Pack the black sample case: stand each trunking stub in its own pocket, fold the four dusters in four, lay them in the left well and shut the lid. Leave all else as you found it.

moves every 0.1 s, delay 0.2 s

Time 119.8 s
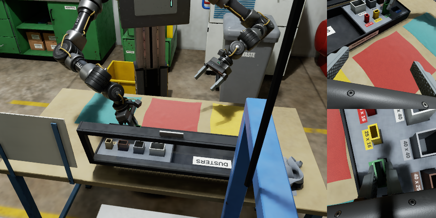C536 R471703476541591494485501401015e397632519 L545669521430557457448500585110e628632602

R500505500
R500505500
R500505500
R500505500
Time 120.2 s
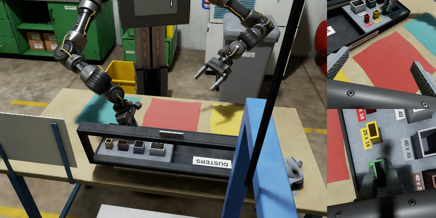C536 R471705476541591494485501401015e398633520 L545669521430557457448500585110e628632602

R500506501
R500505501
R500504500
R500503500
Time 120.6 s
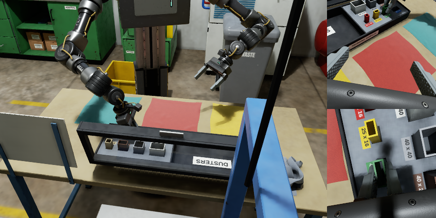C536 R471707476541591494485501401015e398634520 L545669521430557457448500585110e628632602

R500500500
hold
hold
hold
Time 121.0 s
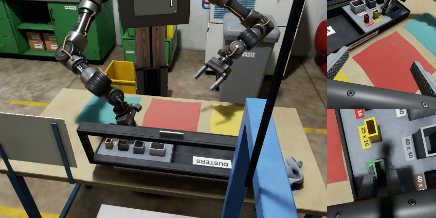C536 R471707476541591494485500401015e398634520 L545669521430557457448500585110e628632602

hold
hold
R500500500500500500511
hold
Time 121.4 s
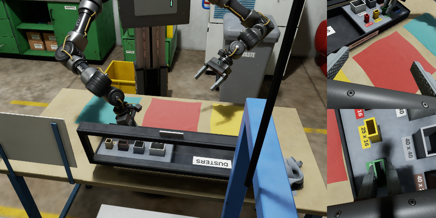C536 R471707476541591494485501401015e398634520 L545669521430557457448500585110e628632602

hold
hold
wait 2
R500496500
R500492500
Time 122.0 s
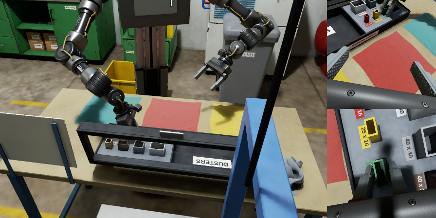C536 R471707476541591494485501401026e398634520 L545669521430557457448500585110e628632602

R499485500
R499480500
R497477500
R492478500500500500503
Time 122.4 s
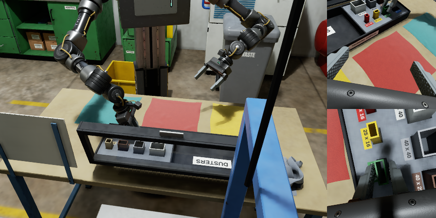C536 R471700476541591494485501401026e397632519 L545669521430557457448500585110e628632602

R481484500500502500500
R470490500500504500500
R459497500501504500500
R452500499501505499503
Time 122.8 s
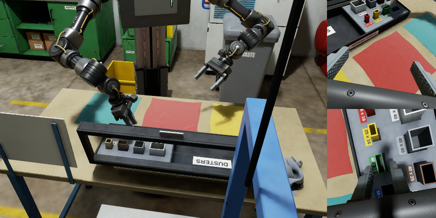C536 R464695476541591493482500402029e390629520 L545669521430557457448500585110e628632602

R450501499500506499500
R451502500500506500500
R450501499500506500500
R450502499500505500504
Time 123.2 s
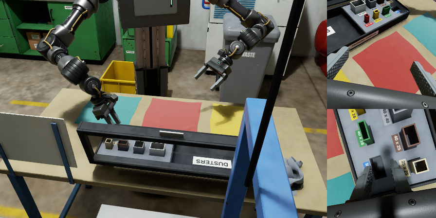C536 R444695475541591490474501403032e376627527 L545669521430557457448500585110e628632602

R450501499500505500500
R450502499500506500500
R450501499500506500500
R450501499500506500503
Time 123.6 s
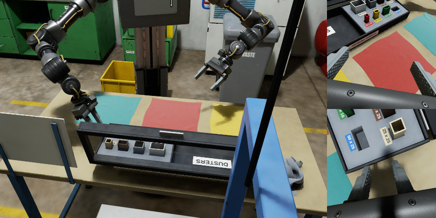C536 R423695474540591487466501406036e364623534 L545669521430557457448500585110e628632602

R451501499500506500500
R450502499499506500500
R450501499499505500500
R450501499500505500504
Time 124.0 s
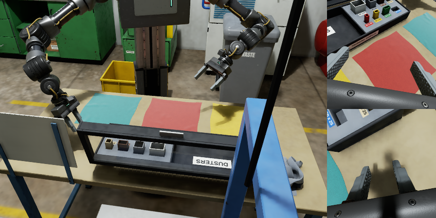C536 R402696474539591483459501409039e355619541 L545669521430557457448500585110e628632602

R450501499500506500500
R450502500500506500500
R450501500500506501500
R452501499500506501500
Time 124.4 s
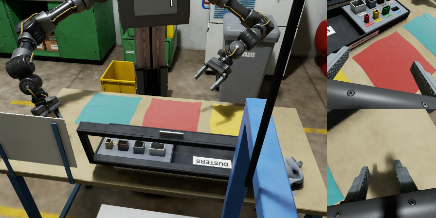C536 R381697473538590480452501413043e350615545 L545669521430557457448500585110e628632602

R457504499500505500500
R465508499500504500500
R478513499500503500500
R489517499
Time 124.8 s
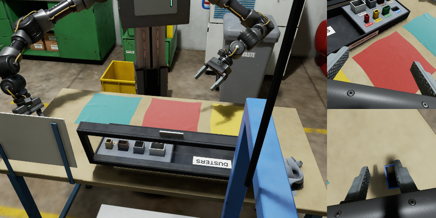C536 R363698473536590477445501416043e349613545 L545669521430557457448500585110e628632602

R497520500
R500520500
R500520500
R500519500
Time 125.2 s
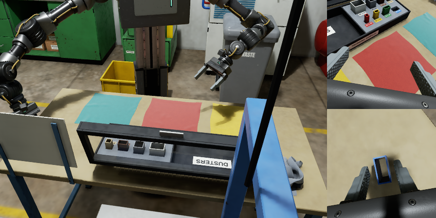C536 R361707473536590477444501417043e353617542 L545669521430557457448500585110e628632602

R500514500
R500509500
hold
R500501500
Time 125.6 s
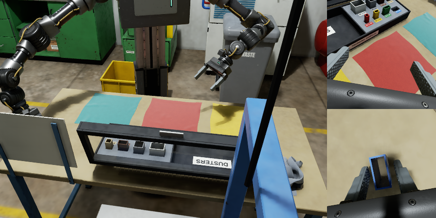C536 R360712473536591477444501417043e357620539 L545669521430557457448500585110e628632602

R500500500
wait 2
R500500500500500500496
hold
R500499500500500500496
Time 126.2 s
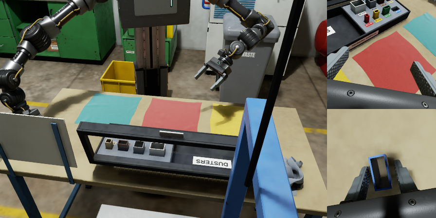C536 R361713473536591477444501417041e357620539 L545669521430557457448500585110e628632602

R500499500500500500496
R500500500500500500496
R500500500500500500496
R500500500500500500496
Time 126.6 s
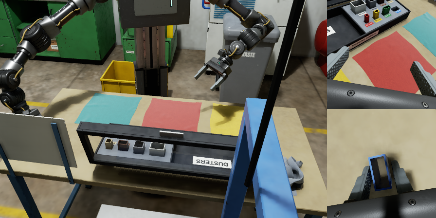C536 R361713473536591477444501417033e357620539 L545669521430557457448500585110e628632602

R500500500500500500496
R500500500500500500496
R500500500500500500496
R500500500500500500496
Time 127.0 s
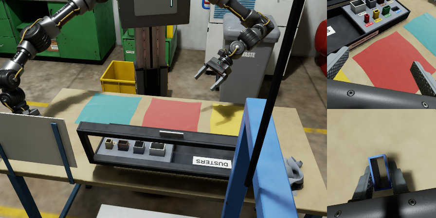C536 R361713473536591477444501417025e358620539 L545669521430557457448500585110e628632602

hold
R500500501500500500496
hold
hold
hold
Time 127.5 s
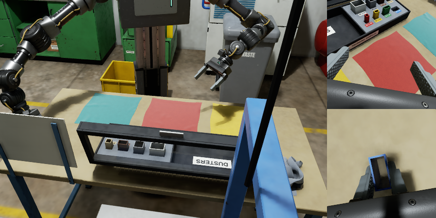C536 R361713473536591477444501417024e357620539 L545669521430557457448500585110e628632602

R500496500
R500492500
R501485500
R503481501
R509477503500498500500
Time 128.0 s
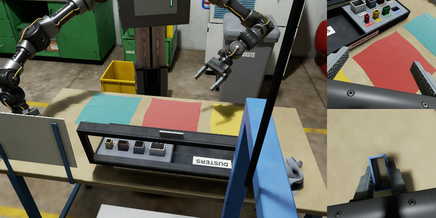C536 R360711473535591477444501417024e355619541 L545669521430557457448500585110e628632602

R518477505500497500500
R528477506500495500500
R535479507500494500500e489489510
R539480508500493500500
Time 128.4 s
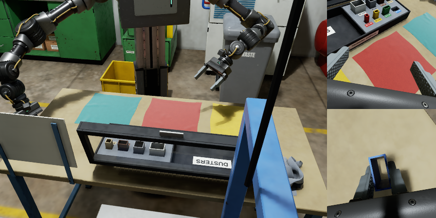C536 R365701474535591478446500416024e349615546 L545669521430557457448500585110e628632602

R541483508500493499500
R542488506500493499500
R545493504500492499500
R546496502500492499500
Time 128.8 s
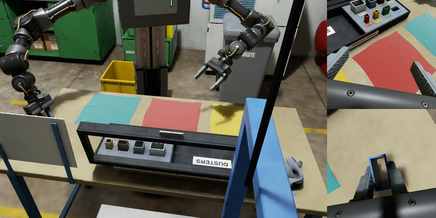C536 R382694477538591481455500411024e347613548 L545669521430557457448500585110e628632602

R547498502501493500500
R548499502501493500500
R548500503500492500500
R547499503500492500500
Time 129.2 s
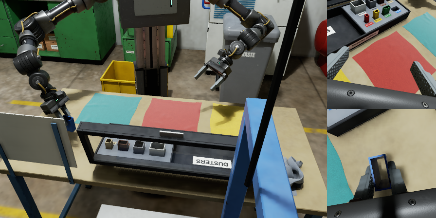C536 R403692479540591486466501406024e353617543 L545669521430557457448500585110e628632602

R547499503500493500500
R547499502500493499500
R547500502500493499500
R545500502500493500500
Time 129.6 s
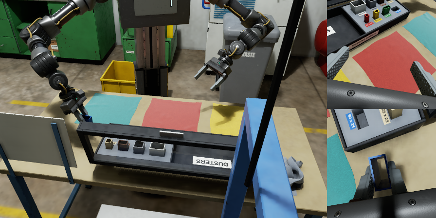C536 R420692480541591490475500403024e361621536 L545669521430557457448500585110e628632602

R543501501500494500500
R537502500500496500500
R530504498500498500500
R525506497
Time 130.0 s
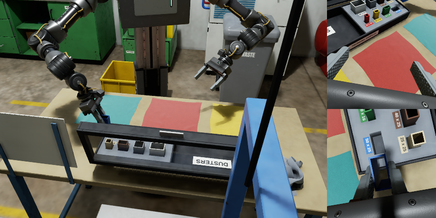C536 R439693480542590494484501401024e371626529 L545669521430557457448500585110e628632602

R521507497
R515508497
R510510498
R505509499
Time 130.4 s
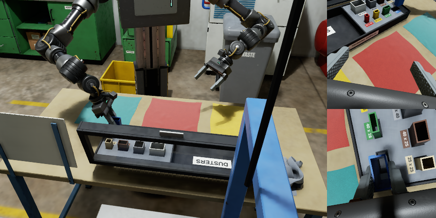C536 R449695479542590495485501401024e379628526 L545669521430557457448500585110e628632602

R502506500
R499503500
hold
hold
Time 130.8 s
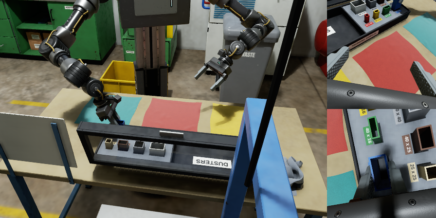C536 R451699479542590494485501401024e380630526 L545669521430557457448500585110e628632602

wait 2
R500501500
R500502500
R500504500
R500505500
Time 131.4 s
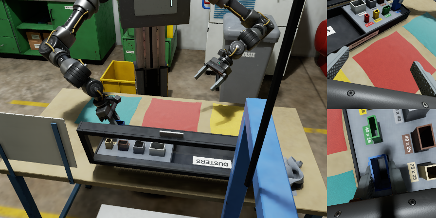C536 R451699479542590494485501401024e380630526 L545669521430557457448500585110e628632602

R500505501
R500505501
R500505500
R500505500
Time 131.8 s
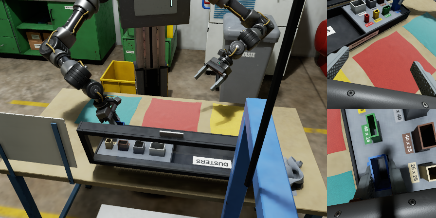C536 R451701479542590494485501401024e381631527 L545669521430557457448500585110e628632602

R501505500
R501505500
R500505500
R500505500
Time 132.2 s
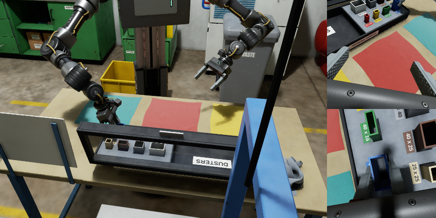C536 R451704479542590494485501401024e381632527 L545669521430557457448500585110e628632602

R500506500
R500505500
R500505501
R500505501
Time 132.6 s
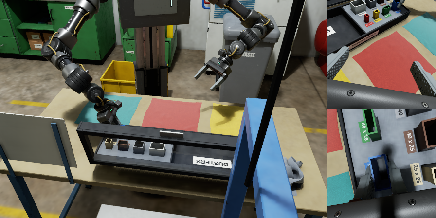C536 R451706479542590494485501401024e382633527 L545669521430557457448500585110e628632602

R500505500
R500504500
hold
R500500500
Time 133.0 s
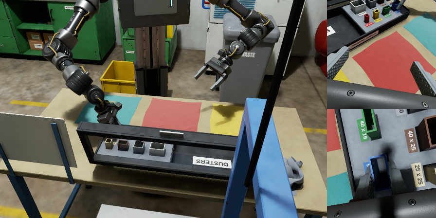C536 R451707479542590494485501401024e382633527 L545669521430557457448500585110e628632602

hold
hold
hold
hold
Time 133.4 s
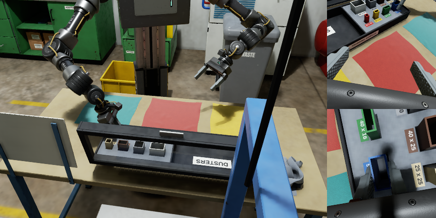C536 R451707479542590494485501401024e382633527 L545669521430557457448500585110e628632602

hold
R500500501500500500511
hold
hold
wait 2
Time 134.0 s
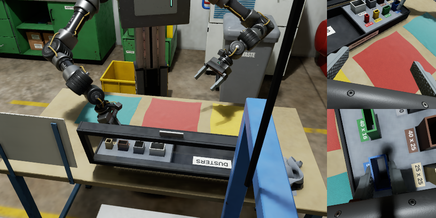C536 R451707479542591494485501401035e382633527 L545669521430557457448500585110e628632602

hold
R499496500
R499492500
R500485499
R500480500500500500508
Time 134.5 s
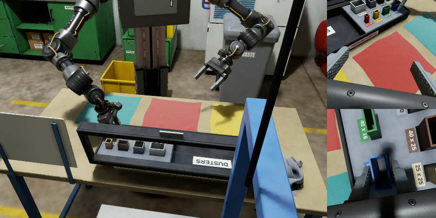C536 R451706479542591494485501401035e382633527 L545669521430557457448500585110e628632602

R499476501
R498476503500499500515
R494477506e488486499
R491480509e483483500
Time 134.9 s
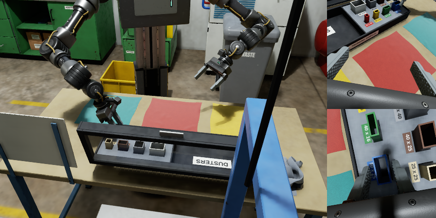C536 R451698479542591494485501401050e379629526 L545669521430557457448500585110e628632602

R490485510e484486502
R492491509
R496495504
hold
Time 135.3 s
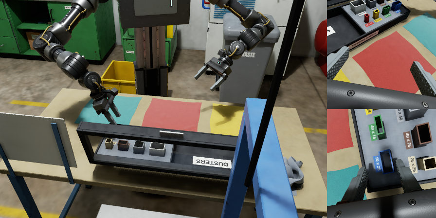C536 R447690483542591494485501401050e373624527 L545669521430557457448500585110e628632602

hold
hold
hold
B499500497
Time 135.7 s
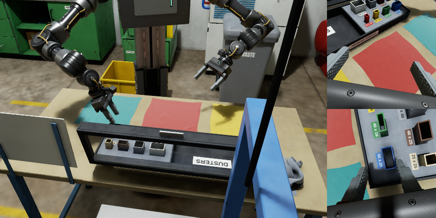C536 R447690483542591495485501401050e373624527 L545669521430557457448500585110e628632602

B498500489
B496500477
R498499501 B494500464
L498499500 B491500453
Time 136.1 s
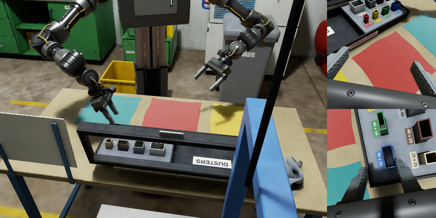C536 R444690485542591494483501401050e369624532 L543669520429557459450500586110e627632598

R497500501500501500500 L497499500 B490501443
B488501435
R499500501 B487501429
B486501427
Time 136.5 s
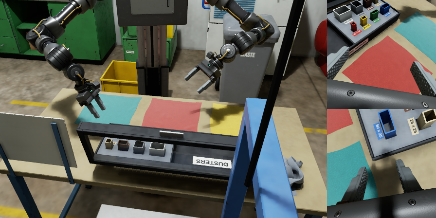C536 R422690496540591487468501405050e354624557 L526669516424557470463500593110e620632579

B486501423
B486501423
B486501424
B486501429
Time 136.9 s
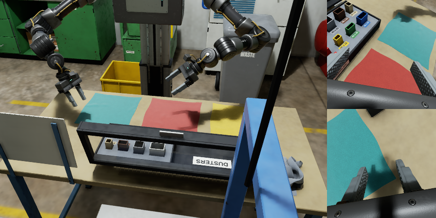C536 R394690520536591479448501415050e341624594 L499669516419557488485500599110e605632555

B488501435
B490501442
B491501452
B493500463
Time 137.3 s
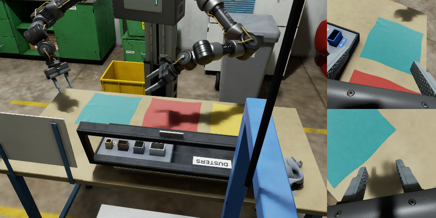C536 R372690547531591471431501428050e337624628 L475669521418557505506500600110e588632537

R501500499 B495500474
L502500500 B497500486
R502500498
hold
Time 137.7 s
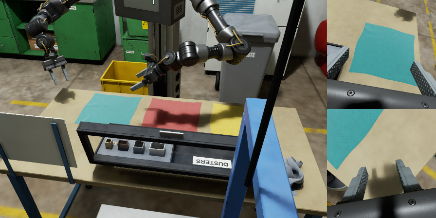C536 R364690561528591468424501435050e338624643 L464669525419557514517500599110e580632531

hold
hold
L500500500
hold
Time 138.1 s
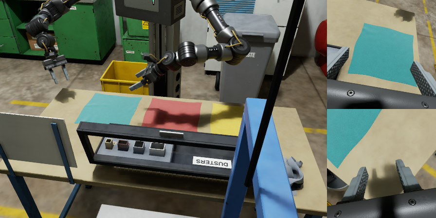C536 R365690561528591468424501436050e338624642 L464669525419557514517500599110e580632531

hold
hold
R503502496500498501497 L499504498499500498496
R507504491501495502500e502497485 L497509497498500494500
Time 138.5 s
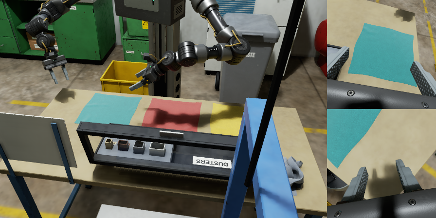C536 R365690561528591468424501435050e338624642 L464669525419557514517500599110e580632531

R512507483501491504500 L494517495498499490500
R516509477502488506496e510497464 L492523493497499487496
R519511473502487508500e514498458 L491527491496499484500
R520511471502486508500e517497456 L491527490495499483496
